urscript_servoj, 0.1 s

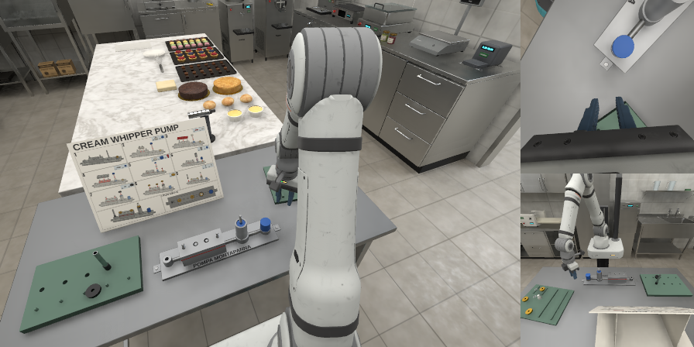R joints 20 25 121 0 34 24, 476 -156 87, 0 0 -100, 69 72 0, 28. Torso joints 578. Base. Camera 0 119 715, 68 -27 -68, -37 -93 0
servoj([0.3564, 0.4376, 2.1048, -0.0036, 0.5955, 0.4127])
rq_move(191)
set_torso([0.578])
set_base([0.000, 0.000, 0.0000])

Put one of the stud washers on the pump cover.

servoj([0.3868, 0.4622, 2.0628, -0.0016, 0.6122, 0.2062])
